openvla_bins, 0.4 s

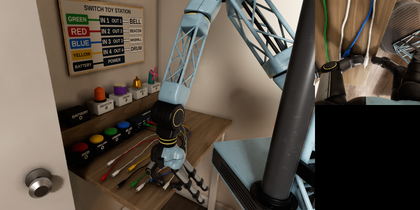R 36 289 724, 2 94 35, 91 13 -39, 17, tips 0 -21 157, 30 125 157, 0 20 159, -30 125 156. Base. Camera 528, 0 -94 -35

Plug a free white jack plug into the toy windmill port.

130 127 131 128 128 128 32 128 128 128 128 128 128 128 128 128 128 128 128 128 128 128
